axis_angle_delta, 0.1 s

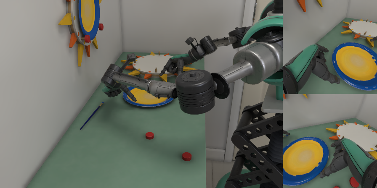R 483 2 55, 25 50 -83, 91 -42 2, 70, tips 15 -13 123, 15 101 125, 6 43 75, -10 40 66, -22 39 60. L 583 228 55, -22 -52 -83, -92 40 -1, 72, tips 16 12 123, 15 -106 124, 6 -44 75, -9 -40 66, -21 -39 60. Base. Camera 18 1131 603, 42 -78 -46, -89 -46 -3

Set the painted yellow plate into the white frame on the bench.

right position: -0.1 0.0 -0.5; rotation: 0.77 0.04 -0.64 0.3; gripper: 7.0; thumb: 0.0 0.0 0.0; index: 0.1 0.4 -0.2; middle: 0.0 0.0 0.0; ring: 0.0 0.0 0.0; little: 0.0 0.0 -0.1
left position: 0.0 0.0 -0.5; rotation: 0.88 0.18 0.43 0.1; gripper: 7.1; thumb: 0.0 0.1 0.0; index: 0.0 0.0 0.0; middle: 0.0 0.1 0.0; ring: 0.0 0.0 0.0; little: 0.0 0.0 0.0
base: 0.0 0.0 0.0
